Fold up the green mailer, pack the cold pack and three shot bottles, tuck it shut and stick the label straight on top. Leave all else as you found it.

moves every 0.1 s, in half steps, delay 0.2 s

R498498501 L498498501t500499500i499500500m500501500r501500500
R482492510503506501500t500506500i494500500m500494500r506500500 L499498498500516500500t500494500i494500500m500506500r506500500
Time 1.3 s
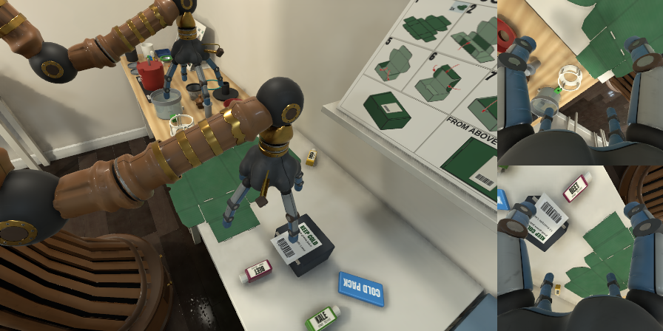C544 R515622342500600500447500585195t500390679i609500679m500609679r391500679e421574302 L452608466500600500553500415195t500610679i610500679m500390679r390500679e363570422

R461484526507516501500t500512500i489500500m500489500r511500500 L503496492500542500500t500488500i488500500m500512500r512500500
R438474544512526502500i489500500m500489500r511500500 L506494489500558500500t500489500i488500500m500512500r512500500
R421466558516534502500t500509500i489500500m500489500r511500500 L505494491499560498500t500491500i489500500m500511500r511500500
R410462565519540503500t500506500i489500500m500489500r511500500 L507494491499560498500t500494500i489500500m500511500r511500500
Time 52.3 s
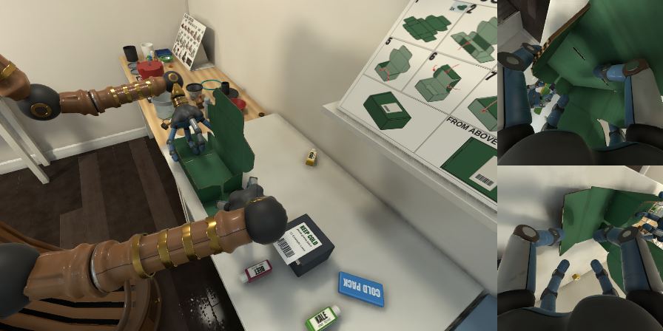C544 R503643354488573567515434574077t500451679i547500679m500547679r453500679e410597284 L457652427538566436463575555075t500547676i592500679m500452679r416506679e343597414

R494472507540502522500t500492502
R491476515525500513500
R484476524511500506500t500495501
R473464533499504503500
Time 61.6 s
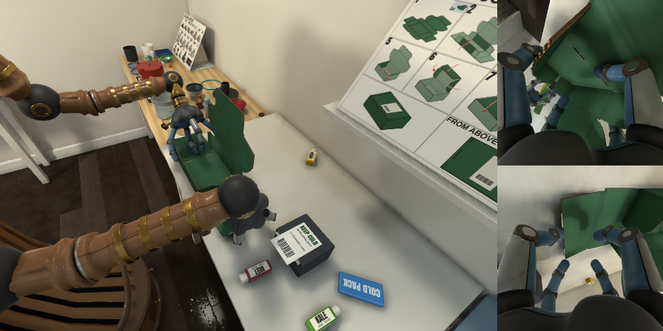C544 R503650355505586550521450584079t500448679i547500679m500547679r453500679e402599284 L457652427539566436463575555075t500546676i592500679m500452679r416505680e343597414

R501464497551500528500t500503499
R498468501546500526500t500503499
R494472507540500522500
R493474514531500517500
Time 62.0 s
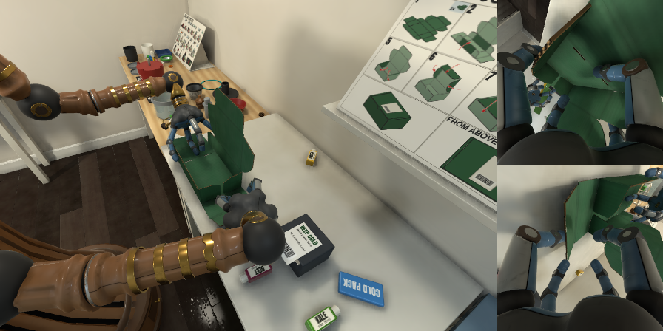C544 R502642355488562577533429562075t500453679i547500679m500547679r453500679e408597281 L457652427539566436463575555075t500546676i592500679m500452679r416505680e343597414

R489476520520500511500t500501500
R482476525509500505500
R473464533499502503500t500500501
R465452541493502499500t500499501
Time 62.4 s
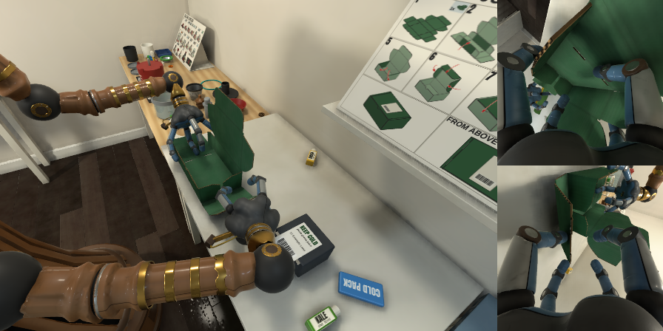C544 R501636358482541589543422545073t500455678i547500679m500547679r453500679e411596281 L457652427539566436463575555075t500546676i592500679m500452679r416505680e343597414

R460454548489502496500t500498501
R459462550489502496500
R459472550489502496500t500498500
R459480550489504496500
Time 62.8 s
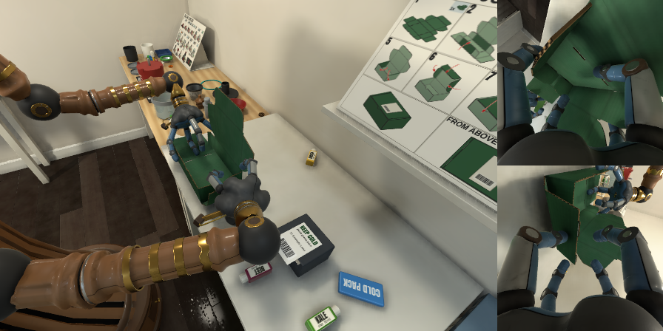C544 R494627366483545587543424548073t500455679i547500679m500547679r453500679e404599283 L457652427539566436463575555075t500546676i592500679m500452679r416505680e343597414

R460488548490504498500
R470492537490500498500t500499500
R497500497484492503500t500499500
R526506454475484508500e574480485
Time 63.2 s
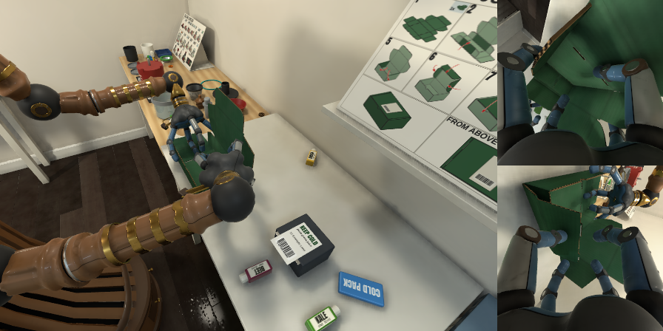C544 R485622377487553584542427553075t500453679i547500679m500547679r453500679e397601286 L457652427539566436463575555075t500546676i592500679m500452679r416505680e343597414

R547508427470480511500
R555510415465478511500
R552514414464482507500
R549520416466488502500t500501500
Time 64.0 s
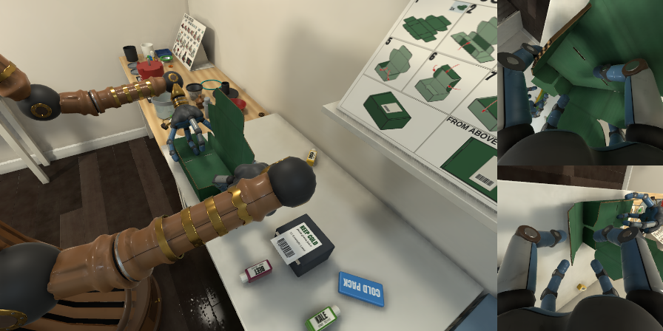C544 R499629352470580552532457585075t500453679i547500679m500547679r453500679e424591281 L457652427539566436463575555075t500546676i592500679m500452679r416505680e343598414

R507526486488500492500
R503508497
hold
hold
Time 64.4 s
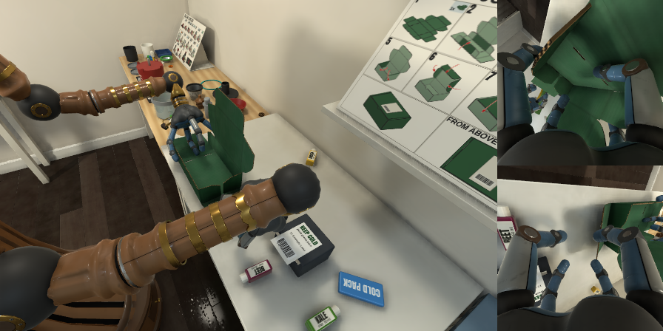C544 R504637343476588541529467590075t500453679i547500679m500547679r453500679e424590280 L457652427539566436463575555075t500546676i592500679m500452679r416505680e343598414

R481528497495500498500
R467552499492502497500
R465536524500502500500
R469502550511500506500
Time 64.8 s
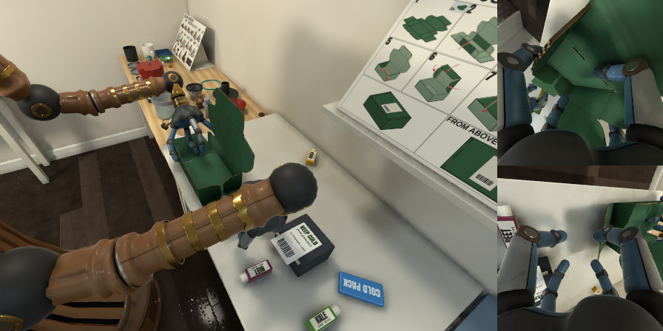C544 R503639343477589539529468590075t500453679i547500679m500547679r453500679e422591280 L457652427539566436463575555075t500546676i592500679m500452679r416505680e343598414

R469482565520500511500
R470474572523500514500
R473474573523500514500
R472480571523500514500
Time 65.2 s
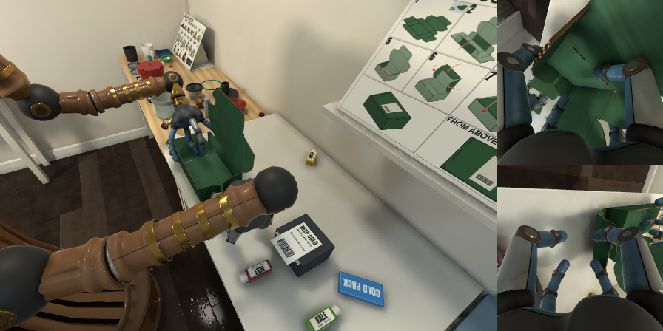C544 R496642351474585545531463588074t500453679i547500679m500547679r453500679e418594282 L457652427539566436463575555075t500546676i592500679m500452679r416505680e343598414

R467490571526500515500
R465498570528500514500
R463514566526500515500
R464524559520500511500i500501500
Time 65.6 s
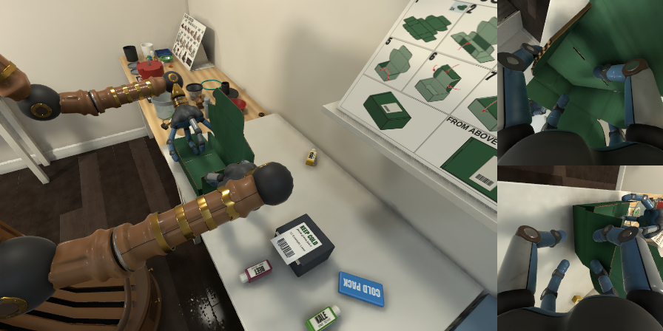C544 R489637368465573559535452580074t500453679i547499679m500547679r453500679e418594286 L457652427539566436463575555075t500546676i592500679m500452679r416505680e343598414

R473524544493500494500e491504508
R481518528467500479500e492504508
R490510513471500482500m502502501
R496504506
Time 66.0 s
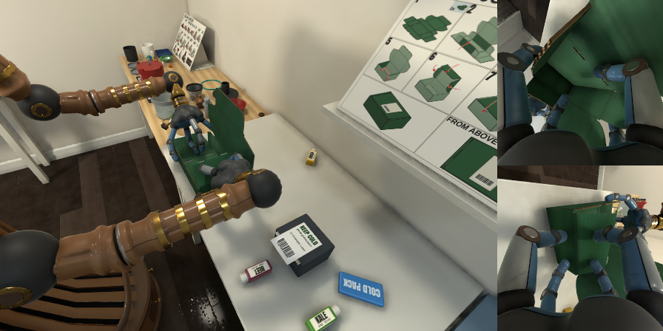C544 R482641380462565565538447576073t500453679i547500679m499546678r453500679e416594289 L457652427539566436463575555075t500546676i592500679m500452679r416505680e343598414

Rm501502501
hold
R500502500497500499500t500503500i497500500m499498500r503500500
R497506503485500491500t500505500i495499500m499495500r505500500
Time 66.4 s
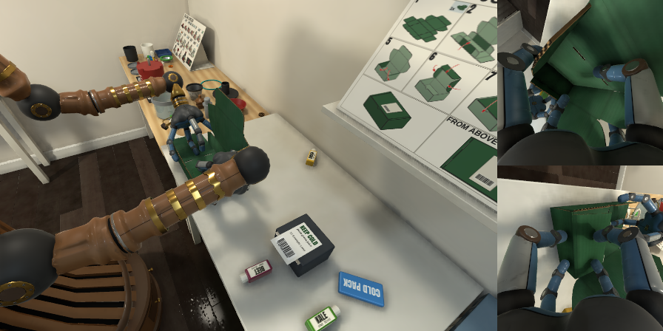C544 R481643382467576556534454582074t500453679i547500679m501547679r453500679e415595289 L457652427539566436463575555075t500546676i592499679m500452679r416505680e343598414

R494512507471500484500t500505500
R493514509465500480500t500505500i494499500m499494500r499500500
R493516509465500480500t500505500i494500500m499494500r498500500
R494518507465500480500t500499500i494500500m500494500
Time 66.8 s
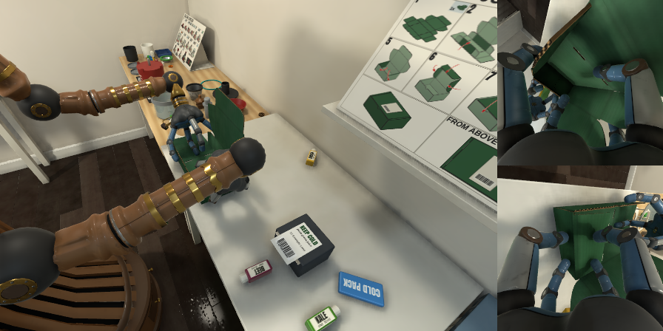C544 R481644383472583548532460586068t500457679i545500679m501545679r456500679e415595290 L457652427539566436463575555075t500546676i592499679m500452679r416505680e343598414

R496522506465500480500t500498500i498500500m500494500
R496524506466500482500t500505498i492500497m500492497r509500498
R495524504466500482500t500507498
R496526502467500479500r508500498
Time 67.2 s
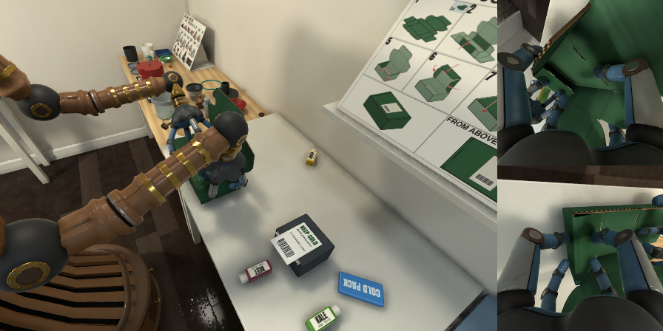C544 R481648383485595526527479594061t500458679i540500679m501539679r454500679e416594294 L457652427539566436463575555075t500546676i592499679m500452679r416505680e343598414

R498528501470502480500t500505499i496500499m499495499r505500499
R499520498482502488500t500505499i496499499m499495499r504500499
R503508497494500496500i495499498m499494498r505500498
R504502494t500506498i494499498m499493497r506500498
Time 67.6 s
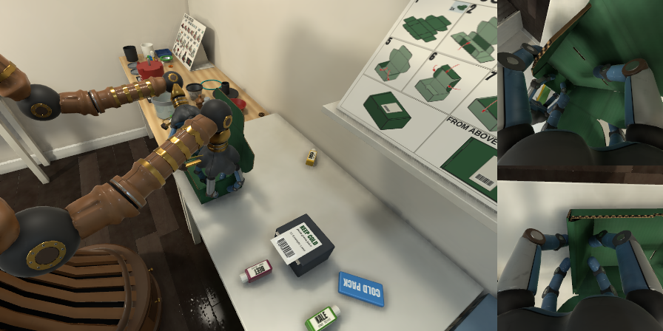C544 R480654383498600502526498597050t500464677i534501677m501534677r463500677e418592299 L457652427539566436463575555075t500546676i592499679m500452679r416505680e343598414

R504500494t500505498i494500498m499493497r505500498
R504500494t500505498i494500498m499493497r505500498
R504500494t500504499i494500498m499494498r504500499
R503500492t500504498i494499497m499493497r504500498
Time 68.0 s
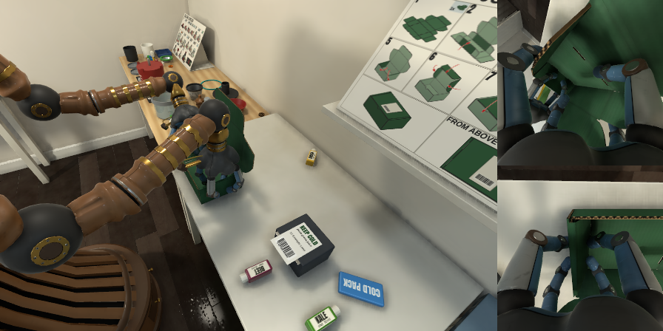C544 R481655383500600500526500597041t500469676i529500675m501529675r468500675e419592300 L457652427539566436463575555074t500546676i592499679m500452679r416505680e343598414

R505500491t500504498i492499496m499492496r505500498
R505502491t500504498i491499496m499491496r505500498
R505502491t500504498i490498495m498490495r505500498
R505502491t500505498i489498495m498489495r506501498
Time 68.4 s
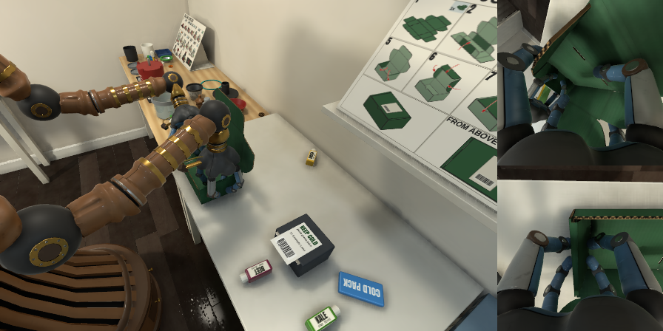C544 R481655382500600500525500597038t500472675i529502675m502529675r472500674e418592299 L457652427539566435463575555074t500546676i592499679m500452679r416505680e343598414

Ri488498494m498488494r506501497
Rt500506498i487498494m498486494r507501497
Rt500506497i486497493m497485493r507501496
Rt500506497i485497493r508501496
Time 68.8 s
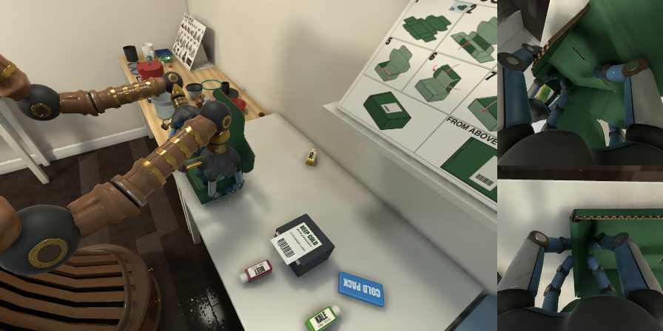C544 R482655382500600500525500597036t500473675i529503675m503529675r474499673e418592299 L457652427539566435463575554074t500546676i592499679m500452679r416505680e343598414

Rt500507496i484497492m497484492r509501495
Ri484497492m497483491r510501495
Rt500508496i483497492r511501495
Rt500509495i483496490m496482490r511501494
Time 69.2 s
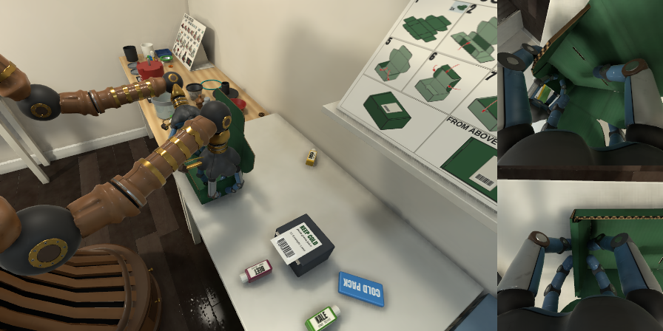C544 R482655382500600500525500597034t500474674i527503675m503528675r475499673e418592299 L457652427539566435463575554074t500546676i592499679m500452679r416504680e343598414

Ri482496490r511501494
hold
Ri488496494m496488493
Ri491497496m496491495
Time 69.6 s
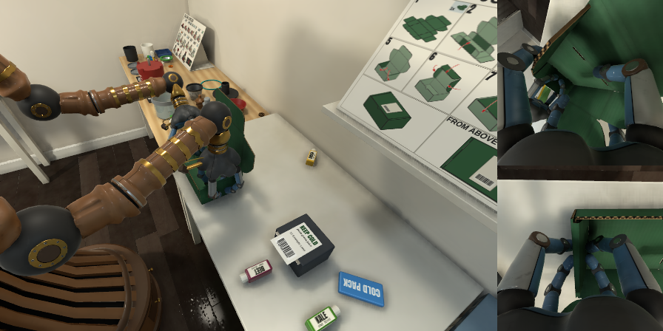C544 R482656381500600500526500597026t500476673i522504672m504522672r477499672e418592299 L457652427539566435463575554074t500546676i592499679m500452679r416504680e343598414

hold
Rm497492496
Rr508500496
hold
Ri493496496
Rr507501496
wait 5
R501498497
hold
hold
hold
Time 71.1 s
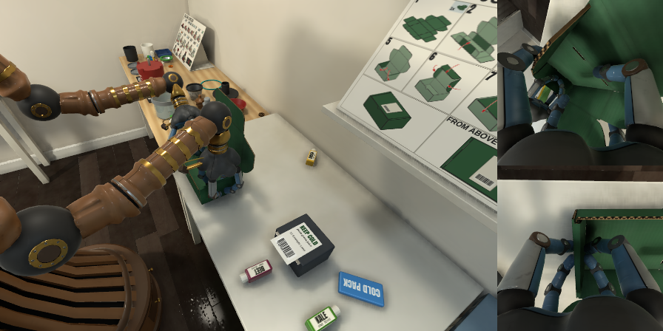C544 R482655381500600500526500597022t500478673i519503671m503519671r479498671e418592299 L457652427539566435463575554074t500546676i592499679m500452679r416505680e343598414

hold
hold
hold
hold
Ri493495496
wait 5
Rm498493496
Rt499507496
hold
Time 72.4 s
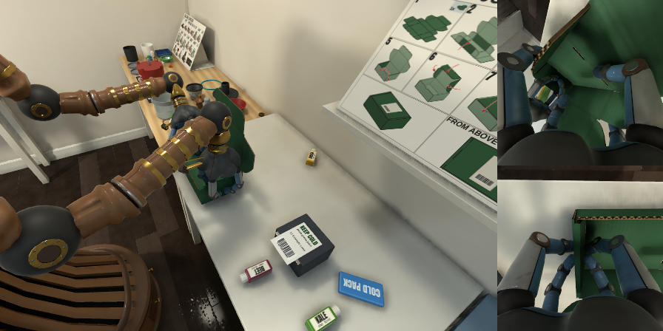C544 R482655381500600500526500597021t500478672i519503671m503519671r479498670e418592299 L457652427539566435463575554074t500546676i592499679m500452679r416505680e343598414

hold
Rt499506496
Rt499506496
Rt499506496
hold
Rt499506497m498493497
Rt499506497
Rt499506497
Rt499506496
Rt499507496
R501498497499492498500t499507496
R501498497499484498500t499506496
R501498497498482501500t499506497r507502496
R501498497498482501500t499505497
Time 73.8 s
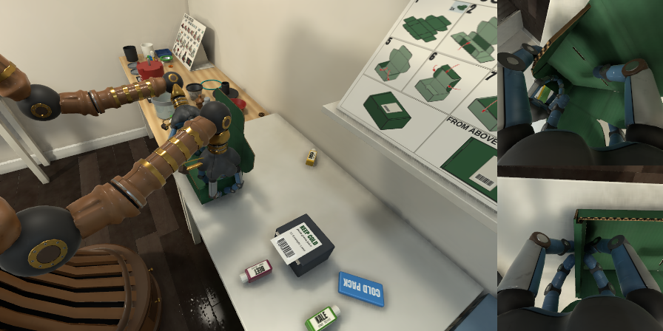C544 R482655381501600500522500598020t500479672i519503671m503518671r479498670e418592299 L457652427539566435463575554074t500546676i592499679m500452679r416505680e343598414

R501496497500482500500t499504498i493494497
R501496497500482500500t499503498i493493496m500495497r508504496
R501498497500488500500t499503499
Rt499502499i492491496r508506496
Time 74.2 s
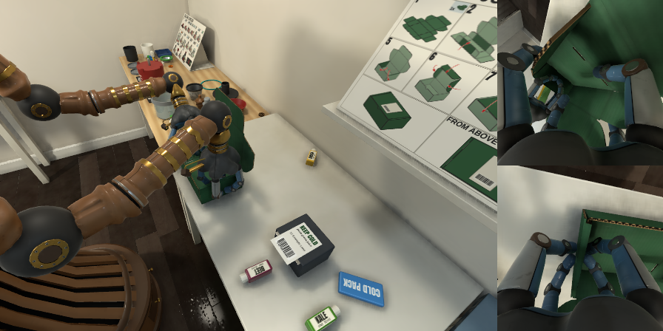C544 R482655381500600500509500600017t500481671i519505671m502517671r480496670e419592298 L457652427539565435463576554074t500546676i592499679m500452679r416505680e343598414

Rt499502499
Rt499502499
Rt499502499i492491495m500497498r508507495
Rt499501499i492490495
R499500498t499501499m501497498r508508495
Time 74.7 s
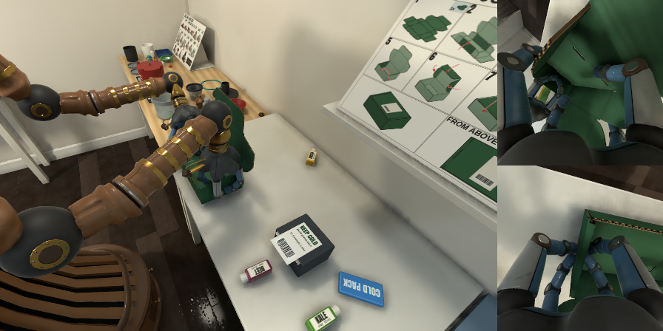C544 R482655381500600500506500600015t500481671i519505671m503516670r480496670e420592298 L457652427539565435463576554074t500546676i592499679m500452679r416505680e343598414

R499504498t499501499
R499510498t499501500
R499514498t499501499m500499499
R499514498t499501500m500499500
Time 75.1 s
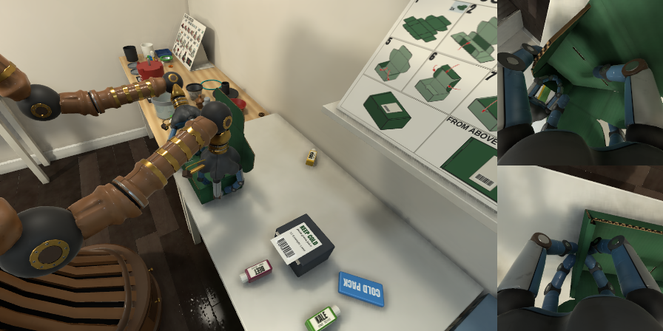C544 R482656381500600500506500600014t500482670i519504671m503515670r480497670e419592298 L457652427539565435463576554074t500546676i592499679m500452679r416504680e343598414

R497520499t499501499i492490496r507508496
R497522499500500500500t499500500r506509497
R497516499500510500500t499500500 L497516493
R497508499498520501500t499500500i493489497r505510498
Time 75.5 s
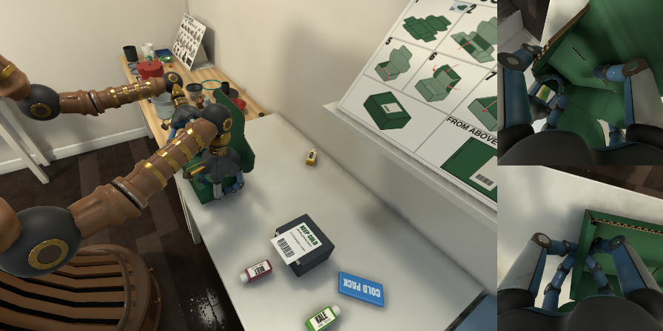C544 R482657381500600500506500600013t500482670i518504670m504515670r482496668e419592298 L457652427539566435463576554074t500546676i592499679m500452679r416505680e343598414

R497508499498526501500t499500500
R497508499500528500500t499501500
R496506500500528500500t499501500i494493497r503508499
R496506500500528500500t499501499
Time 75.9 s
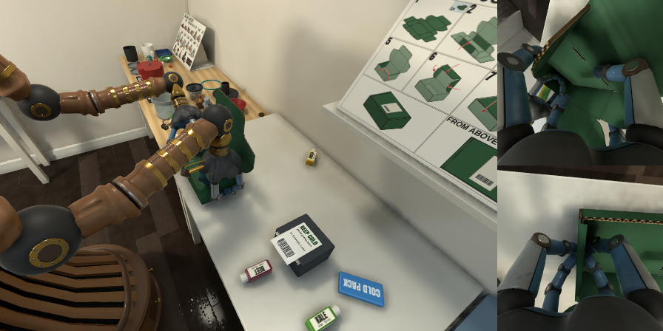C544 R483658381500600500522500597013t500482670i517501670m504515670r483498668e419592299 L457652427539566435463575554074t500546676i592499679m500452679r416505680e343598414

R496506500500528500500t499501499e501498502
R496504500500526500500t499506498i489496496m497494498r506504498
R494504501500516500500t499507499r506502499
Rt499506499i490499496r505500500
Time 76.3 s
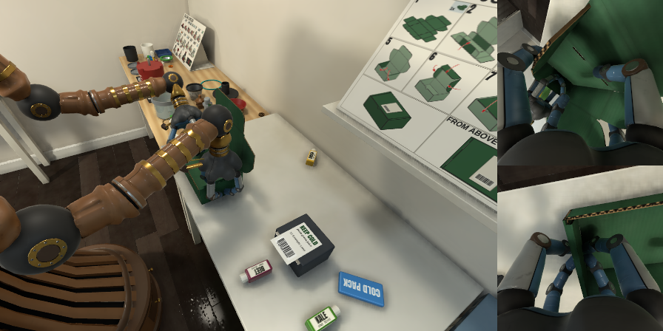C544 R483658381500600500543500590014t500481670i517499670m506515670r484502667e418592300 L457652427539566435463575555074t500546676i592499679m500452679r416505680e343598414

Rt499506498i489499495m495493497r504499499
Rt499506497i489499494r504498498
Rt499506497i489500494m494492496
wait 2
R494510502500496500500t499506497i489501494r503498499
R494516502500490500500
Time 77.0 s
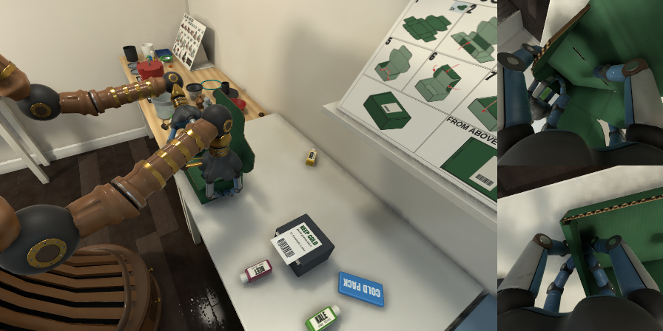C544 R483657380500600499546500589013t500482672i516500671m507515671r486501669e418592300 L457652427539566435463575555074t500546676i592499679m500452679r416505680e343597414

R494520502500490500500t499506497i489502494m494492496
R494522502500492500500t500505498i489499493m494490493r504501497
R495522504
hold
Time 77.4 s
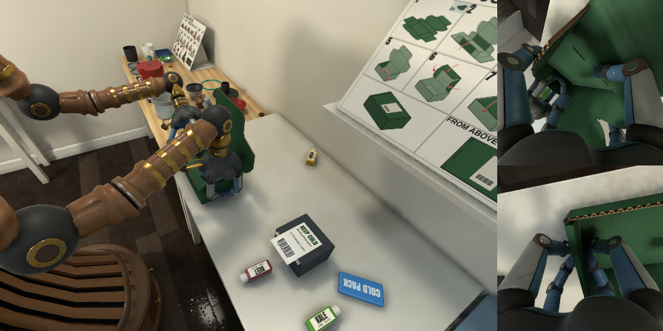C544 R483658380501600499540500591012t500483671i516501671m506515671r487499669e418592299 L457652427539566435464575555074t500546676i592499679m500452679r416505680e343597414

hold
R494518502
R494518502500500500500
R494516502500492500500
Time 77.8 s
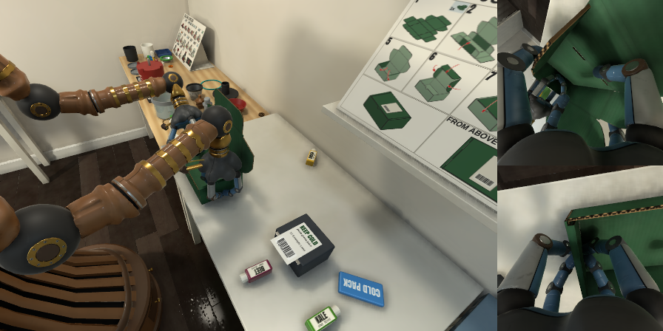C544 R483658381500600499538501592012t500483671i515501670m505514669r487498668e418592300 L457652427539566435464575555074t500546676i592499679m500452679r417505680e344597414

R494516502500484500500 L496512495
R494516502500488500500 L492492506497504497500
L483474522499508494500
R496514500i491499495m496492496 L466476558t500504502i505501499r498492499
